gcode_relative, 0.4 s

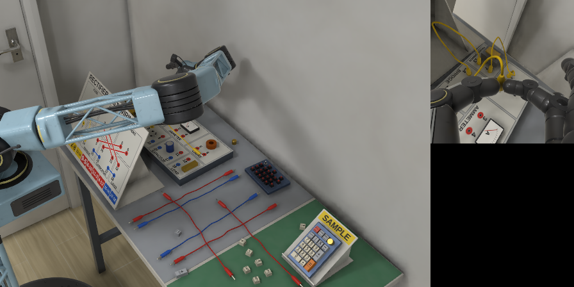R 725 159 201, -32 71 -63, 84 51 15, 3, tips 0 -16 158, 30 94 177, 0 11 161, -30 94 177. Base. Camera -204 -1207 1358, 49 58 -65, 76 -64 1

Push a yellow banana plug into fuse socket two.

G91 G1 X-5.1 Y40.9 Z-67.6 A4.9 B4.5 C-1.4 S0.0
